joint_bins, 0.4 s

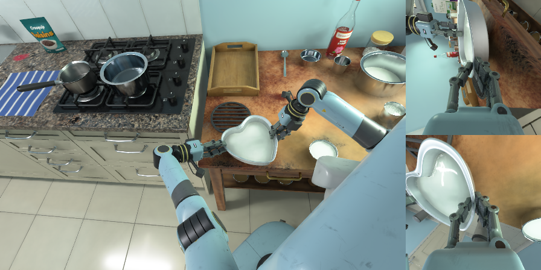R joints -9 21 118 -144 92 47, 355 -255 66, 19 29 -94, -54 -77 -34, 3. L joints 32 -12 43 59 -93 -17, 451 -87 77, -28 -90 -33, 10 32 -94, 3. Torso joints 535. Camera 118 175 792, 49 -27 -83, -63 -77 -12

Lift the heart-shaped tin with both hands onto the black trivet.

161 124 95 134 140 94 0 126 131 133 136 146 137 1 128
